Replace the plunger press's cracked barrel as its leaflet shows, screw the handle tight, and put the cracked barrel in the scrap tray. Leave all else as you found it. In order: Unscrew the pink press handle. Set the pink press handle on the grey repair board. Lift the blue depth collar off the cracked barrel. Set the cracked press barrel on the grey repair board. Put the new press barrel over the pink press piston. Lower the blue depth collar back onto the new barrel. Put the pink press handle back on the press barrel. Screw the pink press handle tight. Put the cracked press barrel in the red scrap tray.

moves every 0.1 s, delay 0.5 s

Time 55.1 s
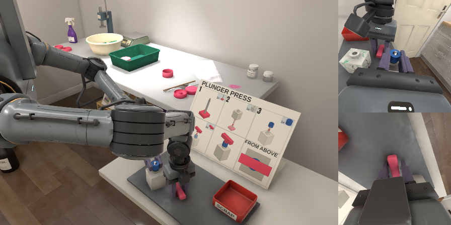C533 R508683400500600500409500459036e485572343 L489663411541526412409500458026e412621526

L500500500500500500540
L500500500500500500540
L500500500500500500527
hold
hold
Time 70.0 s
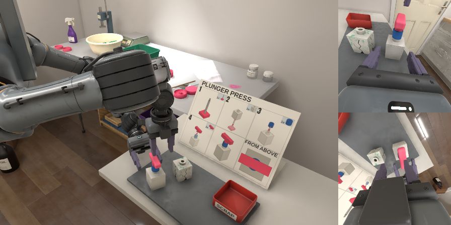C533 R498648418500600500406500465064e482550351 L480670427542526413410500457074e401620537

R502513500
R500505499500500500500
R500500500
hold
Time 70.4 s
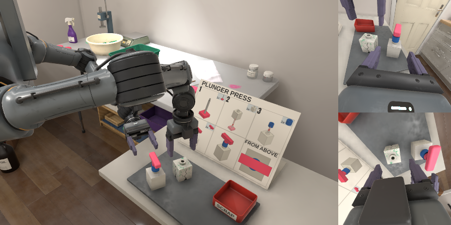C533 R511658424500600500409500458078e484557362 L477662434542526413410500457074e397614544

R500502500500500500490
R500512500
R500522500
R499525500
R500523500
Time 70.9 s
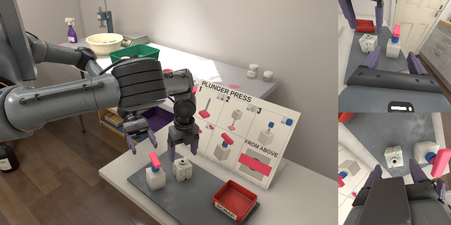C533 R512661424500600500409500458078e485559362 L477661434542526413410500457074e397614544

R500519500
R500513500
R500507500
hold
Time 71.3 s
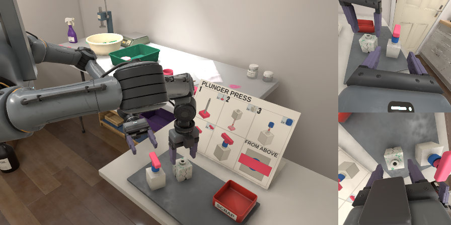C533 R512667424500600500409500458068e486563364 L477661434542526413410500457074e397614544

hold
R500500500500500500460
R500500500500500500460
R500500500500500500460
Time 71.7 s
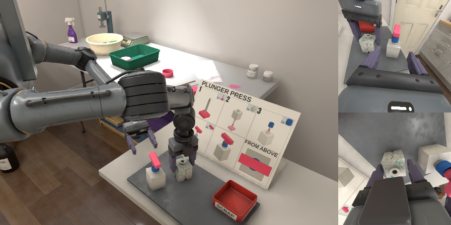C533 R512675424500600500409500458068e486567365 L477661434542526413410500457074e397614544

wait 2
R500500500500500500460
R500500500500500500490
R500500500500500500490
R500500500500500500490
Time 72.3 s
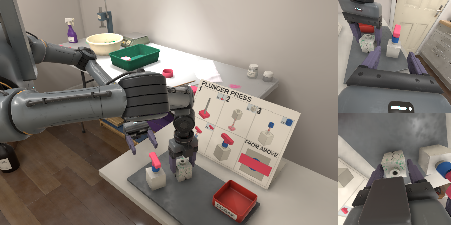C533 R512675424500600500409500458066e486567365 L477661434542526413410500457074e397614544

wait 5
R500488500
R501476499
R508465495e496476493
R515463488
R529475478
R540491468e501505486
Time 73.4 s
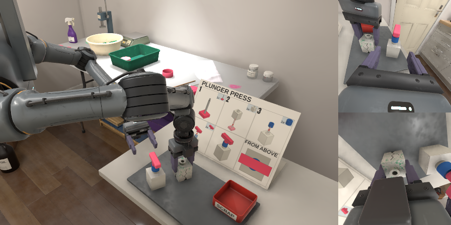C533 R512675424500600500409500458054e486567365 L477661434542526413410500457074e397614544

R544499463e502511488
R545500464
R544500465
R542500467
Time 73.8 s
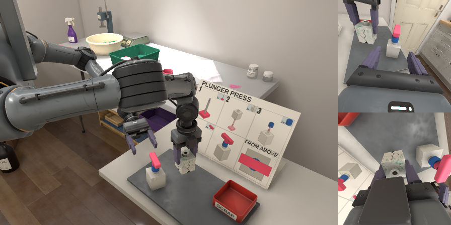C533 R516660420500600500409500458054e484557360 L477661434542526413410500457074e397614544

R536501472
R529500477
R522502483
R516503488
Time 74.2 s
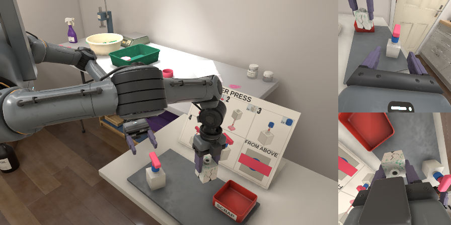C533 R536659404499600500409500458054e485561358 L477662434542526413410500457074e397614544

R509502493
hold
hold
hold
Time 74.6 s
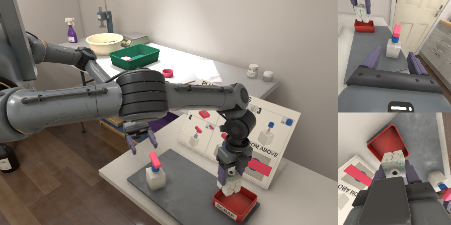C533 R551659392499600500409500458054e486566362 L477661434542526413410500457074e397614544

R500509501
R500518501
R499522501
R500520500
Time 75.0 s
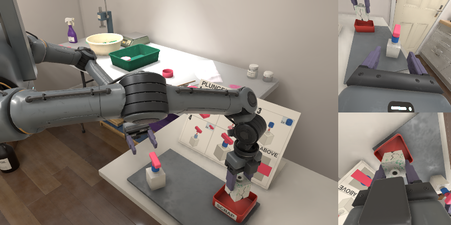C533 R554660390500600500409500458054e486567364 L477661434542526413410500457074e397614544

R501517500
R501514500
R500511500
R500508500500500500514
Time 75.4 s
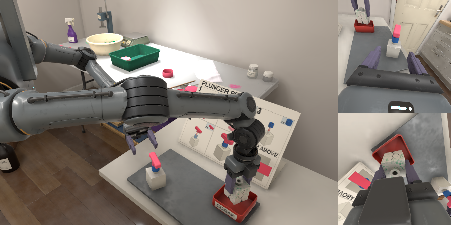C533 R554665390499600500409500458054e487570365 L477662434542526413410500457074e397614544

R500504500
hold
hold
hold
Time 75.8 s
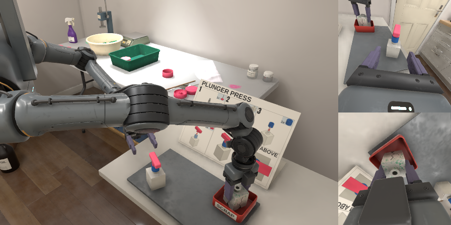C533 R554672390500600500409500458054e487575366 L477661434542526413410500457074e397614544

hold
R500484500
R500468500
R501454500
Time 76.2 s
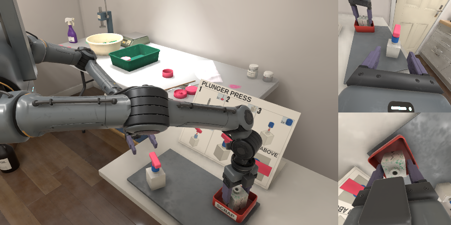C533 R554674390500600500409500458068e487576366 L477661434542526413410500457074e397614544

R500450500
R500455500
R500466500
R499481500
hold
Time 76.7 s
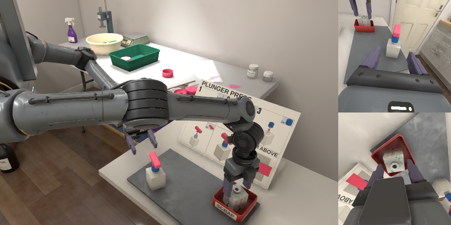C533 R554662390500600500409500458068e486568364 L477661434542526413410500457074e397614544

L500500500
hold
hold
hold
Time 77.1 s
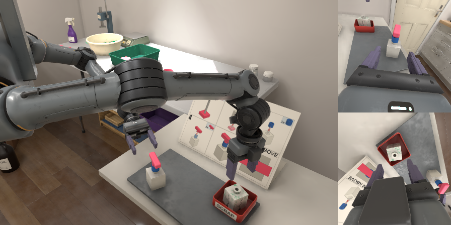C533 R554646390500600500409500458068e485559364 L477661434542526413410500457074e397614544

hold
hold
hold
hold
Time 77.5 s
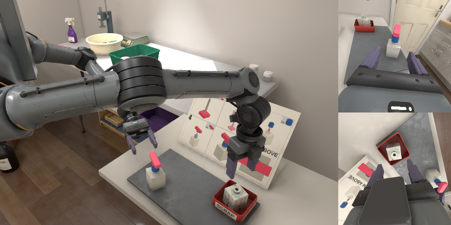C533 R554646390500600500409500458068e485559364 L477661434542526413410500457074e397614544

hold
hold
hold
hold
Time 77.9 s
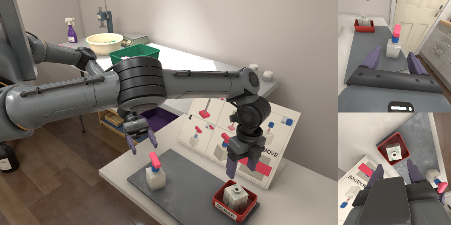C533 R554647390500600500409500458068e485559364 L477661434542526413410500457074e397614544

hold
hold
hold
hold
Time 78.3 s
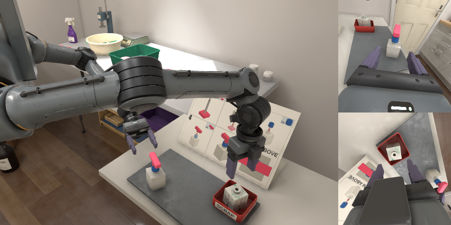C533 R554647390500600500409500458068e485559364 L477661434542526413410500457074e397614544

done
